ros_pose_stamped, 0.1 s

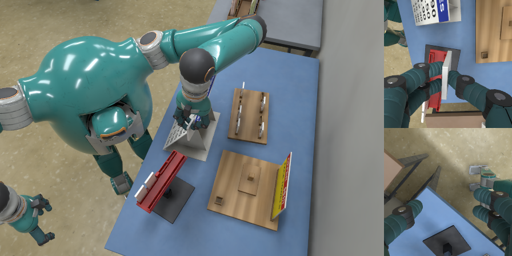R 344 -278 244, -2 0 -100, -100 4 2, 60, tips 0 -39 145, 12 38 147, -12 38 147. L 349 186 361, -5 -2 -100, 84 53 -6, 0, tips 0 6 145, 12 -10 146, -12 -10 146. Base. Camera 677 -16 959, -45 28 -85, 53 85 0
right_pose: {position: {x: 0.3442, y: -0.2784, z: 0.2442}, orientation: {x: 0.693, y: -0.721, z: -0.007, w: 0.004}}
right_gripper: {position: 0.0602}
right_thumb: {thumb_x: 0.0000, thumb_y: -0.0393, thumb_z: 0.1451}
right_index: {index_x: 0.0115, index_y: 0.0381, index_z: 0.1466}
right_middle: {middle_x: -0.0115, middle_y: 0.0379, middle_z: 0.1467}
left_pose: {position: {x: 0.3486, y: 0.1856, z: 0.3610}, orientation: {x: -0.483, y: -0.875, z: 0.023, w: 0.018}}
left_gripper: {position: 0.0000}
left_thumb: {thumb_x: 0.0000, thumb_y: 0.0061, thumb_z: 0.1447}
left_index: {index_x: 0.0115, index_y: -0.0103, index_z: 0.1462}
left_middle: {middle_x: -0.0115, middle_y: -0.0103, middle_z: 0.1460}
base: {forward: 0.0000, left: 0.0000, turn_left: 0.000}

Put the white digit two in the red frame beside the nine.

right_gripper: {position: 0.0609}
right_thumb: {thumb_x: 0.0000, thumb_y: -0.0396, thumb_z: 0.1451}
right_index: {index_x: 0.0115, index_y: 0.0384, index_z: 0.1466}
right_middle: {middle_x: -0.0115, middle_y: 0.0383, middle_z: 0.1468}
left_pose: {position: {x: 0.3406, y: 0.1317, z: 0.3538}, orientation: {x: -0.499, y: -0.866, z: 0.027, w: 0.017}}
left_thumb: {thumb_x: 0.0000, thumb_y: -0.0221, thumb_z: 0.1259}
left_index: {index_x: 0.0115, index_y: 0.0144, index_z: 0.1334}
left_middle: {middle_x: -0.0115, middle_y: 0.0136, middle_z: 0.1331}
